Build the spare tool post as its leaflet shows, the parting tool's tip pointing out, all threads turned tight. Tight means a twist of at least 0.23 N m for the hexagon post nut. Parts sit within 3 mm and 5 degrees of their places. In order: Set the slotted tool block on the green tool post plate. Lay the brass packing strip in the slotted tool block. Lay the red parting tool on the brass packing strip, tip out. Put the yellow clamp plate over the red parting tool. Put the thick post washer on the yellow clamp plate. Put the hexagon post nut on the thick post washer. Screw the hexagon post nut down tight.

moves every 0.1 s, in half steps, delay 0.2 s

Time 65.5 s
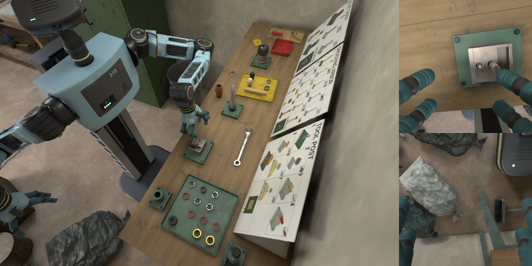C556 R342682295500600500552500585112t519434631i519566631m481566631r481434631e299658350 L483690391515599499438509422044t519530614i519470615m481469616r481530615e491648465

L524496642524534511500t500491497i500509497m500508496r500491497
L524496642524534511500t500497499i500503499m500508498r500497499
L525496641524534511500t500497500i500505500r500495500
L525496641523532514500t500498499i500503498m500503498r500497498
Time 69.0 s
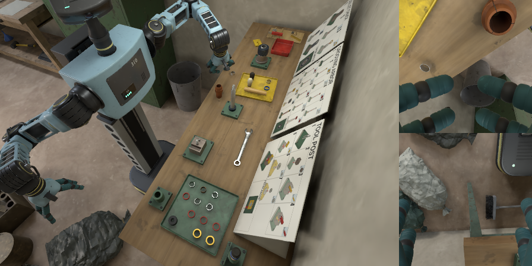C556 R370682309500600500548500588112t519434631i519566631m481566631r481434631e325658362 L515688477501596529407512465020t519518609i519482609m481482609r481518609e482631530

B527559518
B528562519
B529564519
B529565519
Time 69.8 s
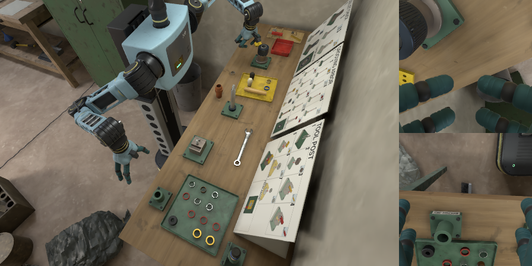C556 R430682344500600500537500593112t519434631i519566631m481566631r481434631e379658391 L555688528498596528412511454020t519518609i519482609m481482609r481518609e515631577

B527559518
B525555517
B523551516
B521546514
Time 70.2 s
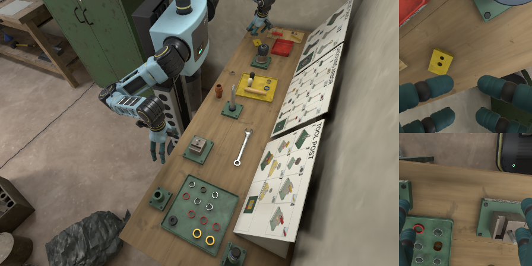C556 R460682365500600500532500595112t519434631i519566631m481566631r481434631e403658407 L574689556496596528415511449020t519518609i519482609m481482609r481518609e530631600

B519541512
B516535510
B514529509
B511522507
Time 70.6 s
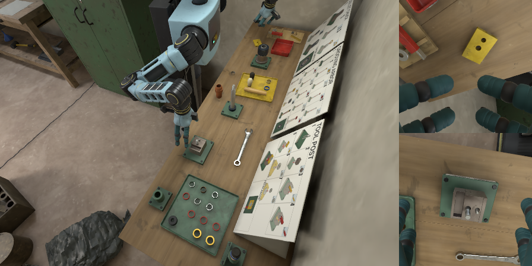C556 R477682379500600500528500596112t519434631i519566631m481566631r481434631e420658419 L584689574495596528416511446020t519518609i519482609m481482609r481518609e539631617

B507516505
B504509503
hold
hold
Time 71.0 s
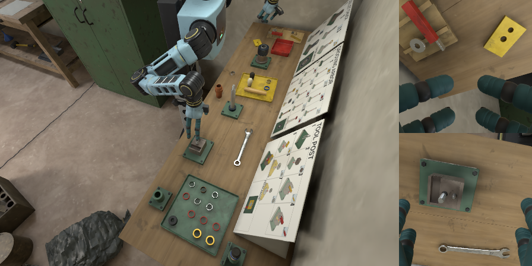C556 R483682383500600500527500596112t519434631i519566631m481566631r481434631e427658424 L587689580494596528417511445020t519518609i519482609m481482609r481518609e543631624

hold
hold
hold
L525510498
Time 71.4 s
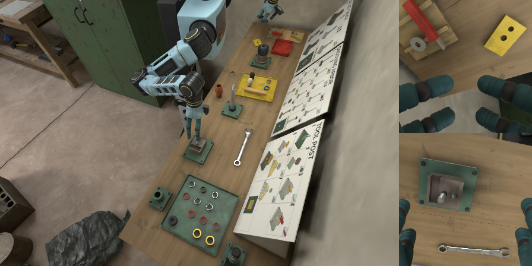C556 R483682383500600500527500596112t519434631i519566631m481566631r481434631e427658424 L587688579495596528417512445020t519518609i519482609m481482609r481518609e543631624

L551518493
L581528488
L600536485
L612542484
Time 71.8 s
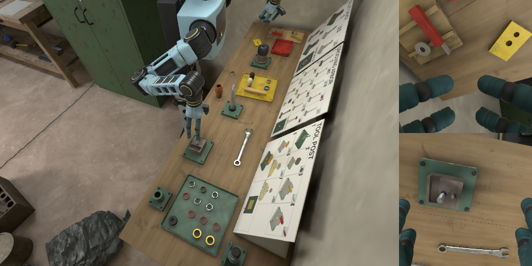C556 R483682383500600500527500596112t519434631i519566631m481566631r481434631e427658424 L596691578494596528417511445020t519518609i519482609m481482609r481518609e548634622

L616544484
L618544483501500497500
L618542483
L612540484499500496500
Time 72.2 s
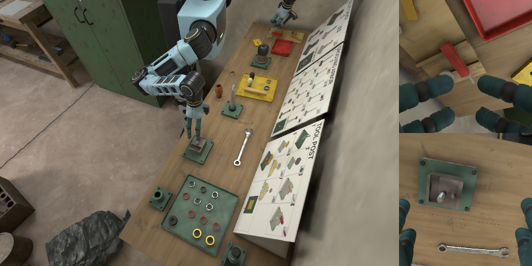C556 R483682383500600500527500596112t519434631i519566631m481566631r481434631e427658424 L612697576493596528417510445020t519518609i519482609m481482609r481518609e560641613

L604538484
L589534487
L573528488501500497500
L546516494
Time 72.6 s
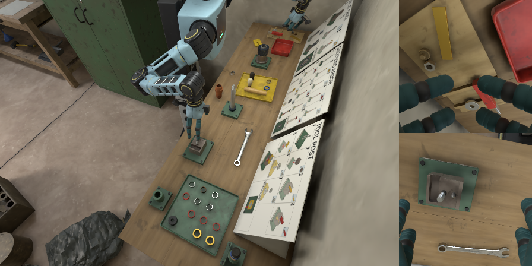C556 R483682383500600500527500596112t519434631i519566631m481566631r481434631e427658424 L630704573493596527418510444020t519518609i519482609m481482609r481518609e571646602

L524508496
hold
hold
hold
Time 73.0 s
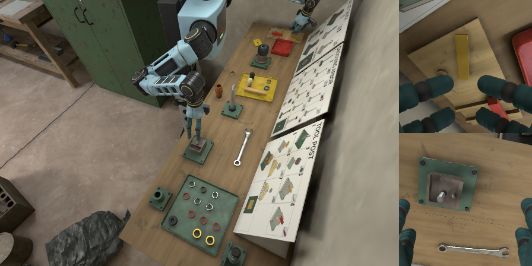C556 R483682383500600500527500596112t519434631i519566631m481566631r481434631e427658424 L636706572494596528418511444020t519518609i519482609m481482609r481518609e574647597

hold
L491512515498498497500t500499499i500502499m500502499r500498499
L482524531495498496500t500497498i500505497m500505497r500495497
L475536545493496497500t500499500i500502499m500502499r500498499
L474540548493498497500t500497499i500505498m500505498r500495498
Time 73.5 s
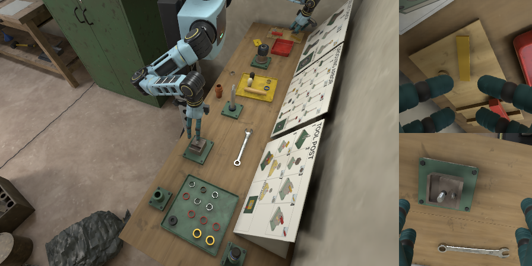C556 R483682383500600500527500596112t519434631i519566631m481566631r481434631e427658424 L635707573495596527418511444019t519517609i519483609m481483609r481517609e573648599

L477542541493498497500t500501501i500499501m500498501r500502501
L484540530494498499500i500498502m500498502
L489536519t500501501m500497502
L494532513
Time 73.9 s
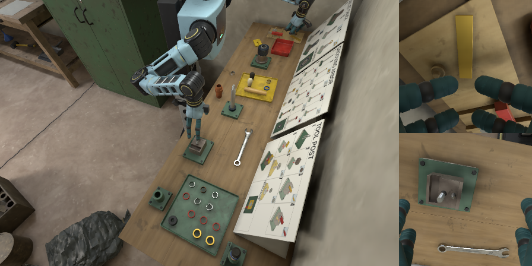C556 R483682383500600500527500596112t519434631i519566631m481566631r481434631e427658424 L631715581496597524419511442015t519516608i519485608m481485608r481515608e568648605

L497524509
L497520507499500498500
hold
hold
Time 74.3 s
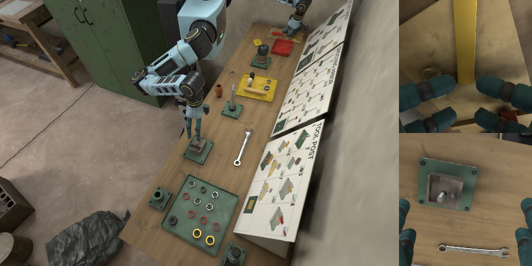C556 R483682383500600500527500596112t519434631i519566631m481566631r481434631e427658424 L631719582495597523419510442017t519516609i519484609m481484609r481517608e567649605

hold
Lt500495500i500505500m500505500r500496500
Lr500496501
Li500505500m500505500r500496501
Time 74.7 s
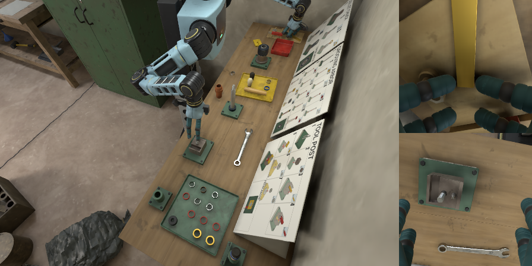C556 R483682383500600500527500596112t519434631i519566631m481566631r481434631e427658424 L631720583496597522419510442016t519516609i519484609m481484609r481517608e567649605

Lt500496500i500505500m500505500r500495500
Lt500499500i500502500m500505500r500495500
Lt500501500i500499500m500505500r500495500
Li500500499m500505500r500495500
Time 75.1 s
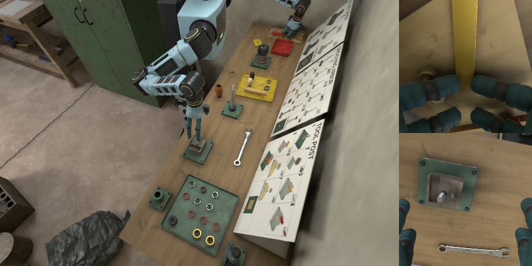C556 R483682383500600500527500596112t519434631i519566631m481566631r481434631e427658424 L631720583496597522420510442006t519511609i519488610m481491609r481510609e567649605

Lm500504500r500495500
Lt500498499i500504498m500502498r500498498
Lt500497499i500505498m500502497r500498497
Lm500503497
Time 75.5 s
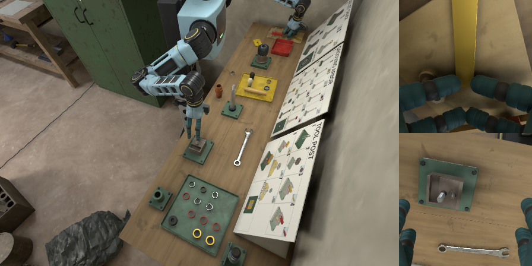C556 R483682383500600500527500596112t519434631i519566631m481566631r481434631e427658424 L631720583496597522420510442006t519511608i519489609m481494609r481507609e567649605

Lt500497499i500505497m500503497r500497497
L498502501501500502500i500506496
Li500507496m500504497r500496497
L498502501500500500500t500496498i500507495
hold
Lt500495497i500509494m500505496r500495496
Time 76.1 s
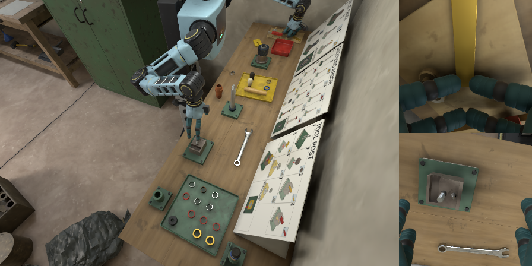C556 R483682383500600500527500596112t519434631i519566631m481566631r481434631e427658424 L631720583496597523419510442006t519511608i519489609m481494608r481507608e567650605

hold
Li500510493m500506495r500494495
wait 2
L498490501
L497476499
L492458495500494500500
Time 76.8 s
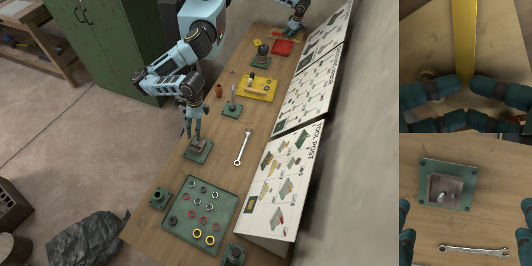C556 R483682383500600500527500596112t519434631i519566631m481566631r481434631e427658424 L631720583496597522419510442006t519511608i519489609m481495607r481506607e567649605

L480444491500488500500t500496498i500508495m500504498r500496498
L456438481500478500500t500497498i500505496m500502499r500498499
L431436471500472500500i500506496r500497499
L410436461501466502500t500496497i500507495m500504497r500496497
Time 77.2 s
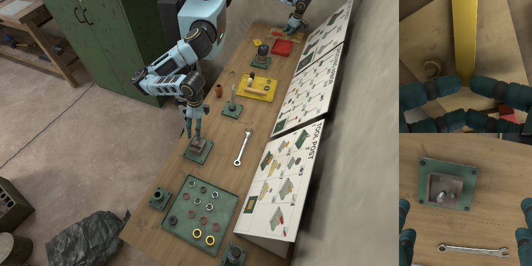C556 R483682383500600500527500596112t519434631i519566631m481566631r481434631e427658424 L628712582495597522423510437006t519511609i519489609m481495608r481506608e566647608

L397436455501462502500i500508494m500505496r500495496
L392438451501460502500t500495497i500509494m500506496r500494496
L389438451499460503500t500494496i500510493m500507495r500493495
L389438451499462503500
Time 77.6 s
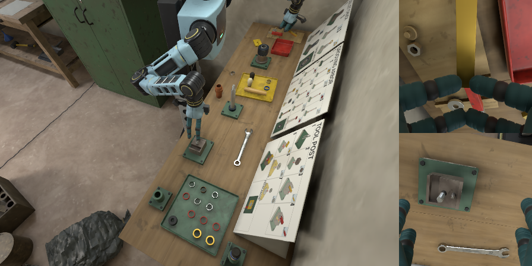C556 R483682383500600500527500596112t519434631i519566631m481566631r481434631e427658424 L613702575492597521437511423006t519511609i519489609m481495607r481506607e560643613

L389438451499462503500
L389440451499460503500
L390440452499460503500
L394442455499462503500
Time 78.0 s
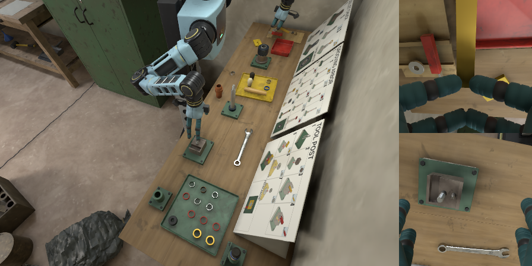C556 R483682383500600500527500596112t519434631i519566631m481566631r481434631e427658424 L598693568488597519452511413006t519511609i519489609m481495607r481506607e556639617

L401446457501464504500
L414452463501470504500
L428462470501474504500
L454474480
